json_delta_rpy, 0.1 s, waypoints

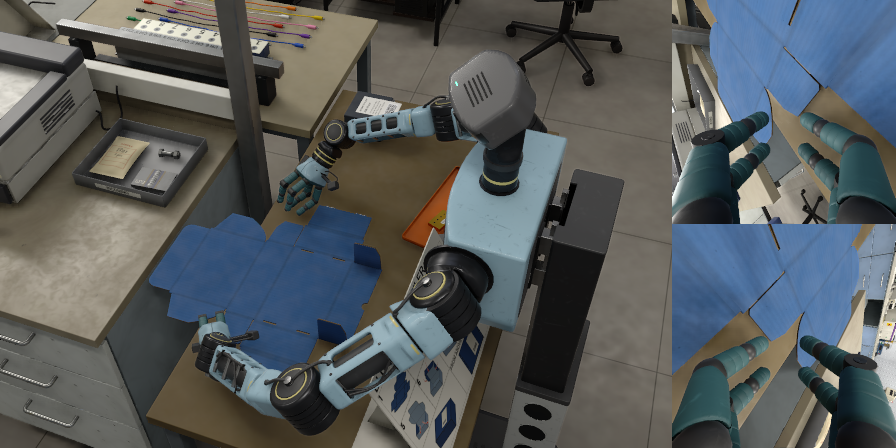R 612 -249 49, 39 62 -68, 37 57 73, 30, tips 18 -23 131, 19 23 131, -19 23 131, -19 -23 131. L 596 182 51, 44 -59 -68, -41 54 -73, 30, tips 18 23 131, 19 -23 131, -19 -23 131, -19 23 131. Base. Camera -106 1017 1491, 29 -62 -72, -92 -39 -4

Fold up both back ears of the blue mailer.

{"right": {"position": {"x": -0.2, "y": 1.9, "z": 0.0}, "rotation": {"roll": -0.4, "pitch": -0.1, "yaw": -0.1}, "index": {"index_x": 0.0, "index_y": 0.4, "index_z": -0.1}, "middle": {"middle_x": 0.0, "middle_y": 0.4, "middle_z": 0.3}, "ring": {"ring_x": 0.0, "ring_y": -1.1, "ring_z": 0.5}}, "left": {"position": {"x": 0.8, "y": -0.6, "z": 0.7}, "rotation": {"roll": 0.2, "pitch": -0.1, "yaw": 0.2}, "thumb": {"thumb_x": 0.0, "thumb_y": 0.5, "thumb_z": 0.6}, "index": {"index_x": 0.0, "index_y": -0.3, "index_z": 0.1}, "middle": {"middle_x": 0.0, "middle_y": -0.8, "middle_z": 0.6}, "ring": {"ring_x": 0.0, "ring_y": 1.6, "ring_z": -0.1}}, "base": {"forward": 0.0, "left": -0.2, "turn_left": 0.0}}
